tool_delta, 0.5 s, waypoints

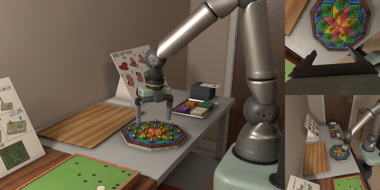R 46 414 1105, -1 100 3, 93 0 38, 110. Camera 526, 0 28 96, 100 -1 0

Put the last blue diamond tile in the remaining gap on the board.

R531534441500498457500
